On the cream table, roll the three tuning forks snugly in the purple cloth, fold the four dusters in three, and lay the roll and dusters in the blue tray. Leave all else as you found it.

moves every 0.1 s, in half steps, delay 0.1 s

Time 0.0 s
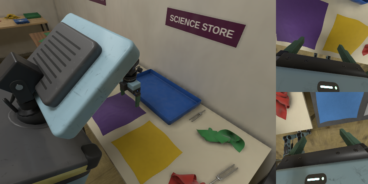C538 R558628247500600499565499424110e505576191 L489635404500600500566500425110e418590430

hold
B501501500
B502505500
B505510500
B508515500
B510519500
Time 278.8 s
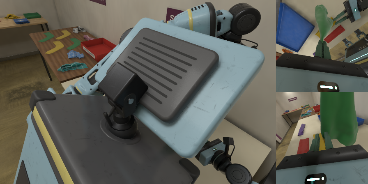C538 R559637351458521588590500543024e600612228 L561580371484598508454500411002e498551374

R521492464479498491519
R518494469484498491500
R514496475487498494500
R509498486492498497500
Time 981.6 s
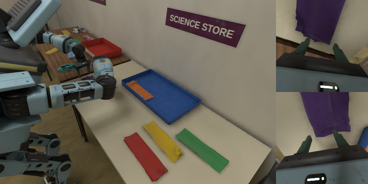C538 R439672474500600500568500573071e460614400 L392672520501600500432501427076e319598533

R501528497499500498497 L497528497
R500522500 L497522499
R499518498 L497516499
L499510498
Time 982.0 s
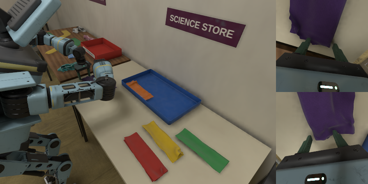C538 R439678474500600500568500573068e460615400 L392678519500600499431500427073e319600532

L500504500
R500500500
hold
hold
hold
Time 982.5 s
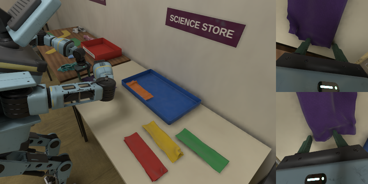C538 R439679474500600500568500573068e460616400 L392678519500600500431500427073e319601532

R500502500
R501504502 L500502500
R500504500
R500504500502500499497 L500504500501500502497
hold
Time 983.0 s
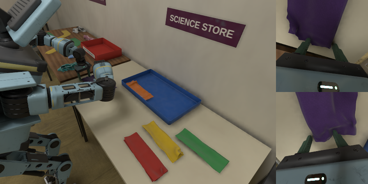C538 R439679474501600500568499573068e460616400 L392679519500600500431500427070e320601532

L499502498500500500497
hold
L500502500
R500500500500500500497
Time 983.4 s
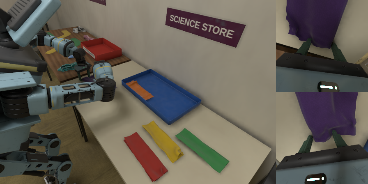C538 R440679474501600501568499573062e460616400 L392679519500600500431500427067e320601532

R500502500 L500502500500500500497
R500502500500500500497 L500502500
L500502500500500500497
R500500500498500501497 L500504500
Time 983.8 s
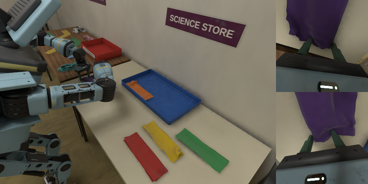C538 R440680474501600501568499573059e460616400 L392679519500600500431500427061e320601532

R500502500 L500504500500500500497
R500504500500500500497 L500502500
R500504500
R500506500
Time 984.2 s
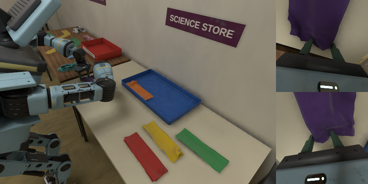C538 R440680474501600500568499573053e460616400 L392679519500600500431500427059e320601532

R500506500500500500497 L500504500498500501497
hold
R499504498499500503497 L500502500500500500497
hold
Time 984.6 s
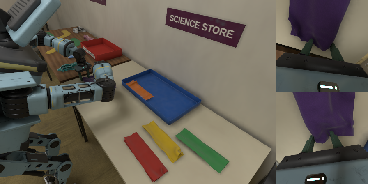C538 R440680474501600501568499573047e460616400 L392679519500600500431500427053e320601532

L500502500501500502497
hold
R499504498500500500497 L500504500498500501497
hold
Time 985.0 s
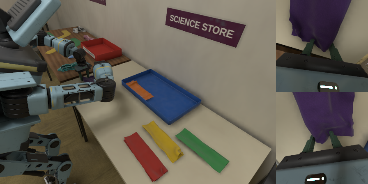C538 R440680474500600501568499573044e460617400 L392680519500600500431500427047e320601532

R500506500498500501497 L497502499500500500497
R500504500
hold
hold
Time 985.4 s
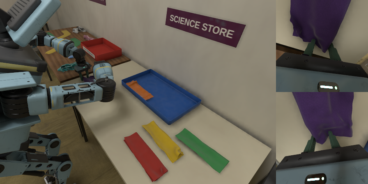C538 R440680474500600501568499573041e460616400 L392680519500600500431500427044e320601532

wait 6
L501504502
hold
L500502500
R500504500500500500497
R500504500500500500490
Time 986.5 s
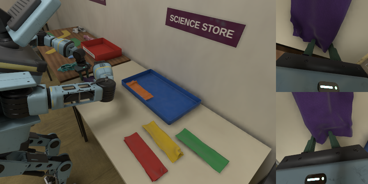C538 R440680474500600501568499573038e460617400 L392680519500600500431500427044e320601532

hold
R499504498498500501509
hold
hold
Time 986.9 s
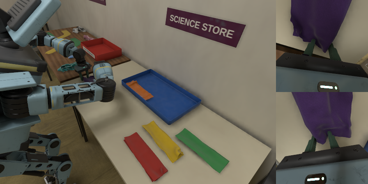C538 R439680474500600501568499573040e460617400 L392680519500600500431500427044e320601532

hold
R502504499500500500497 L500504500498500501497
hold
L500502500500500500497
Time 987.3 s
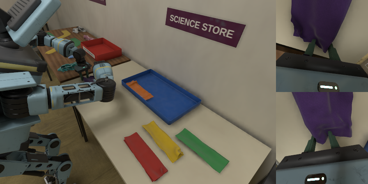C538 R440680474501600501568499573037e460617400 L392679519500600500431500427038e320601532

R499504498498500501497
L500502500500500500497
R499504498498500501497
hold
